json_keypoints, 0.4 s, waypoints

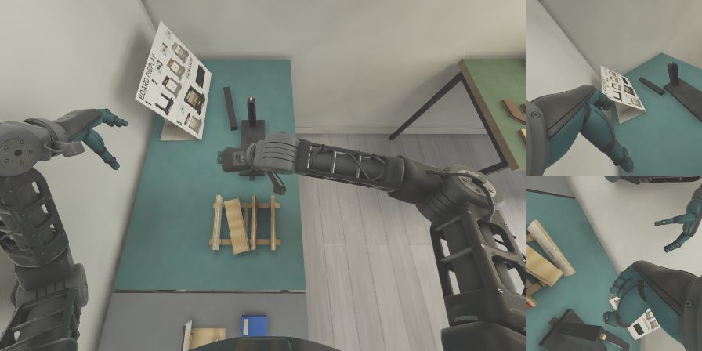R 474 73 249, 46 3 -89, -8 100 -1, 38, tips 15 20 124, 21 73 125, 4 73 126, -12 74 122. L 471 358 370, 6 -5 -100, -99 -9 -5, 96, tips 15 12 123, 21 -106 124, 4 -106 125, -13 -107 122. Base. Camera 217 0 790, 37 0 -93, 0 -100 0
{"right": {"points": [418.8, 69.3, 355.0, 476.5, 44.0, 248.9, 471.8, 101.6, 248.3], "thumb": [15.2, 20.3, 124.1], "index": [21.1, 73.0, 125.3], "middle": [4.0, 73.3, 125.6], "ring": [-12.4, 73.8, 121.8]}, "left": {"points": [464.4, 363.6, 489.2, 413.7, 352.3, 366.5, 529.0, 363.0, 372.7], "thumb": [15.0, 12.0, 123.1], "index": [21.1, -105.6, 124.2], "middle": [4.0, -106.2, 125.3], "ring": [-12.6, -106.9, 121.5]}, "base": [0.0, 0.0, 0.000]}

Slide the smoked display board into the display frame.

{"right": {"points": [418.7, 69.4, 355.0, 476.5, 44.0, 248.9, 471.7, 101.8, 248.3], "thumb": [15.4, 20.3, 124.2], "index": [20.5, 73.3, 125.3], "middle": [4.0, 73.5, 125.6], "ring": [-12.7, 73.7, 122.0]}, "base": [-39.8, -0.1, 0.000]}
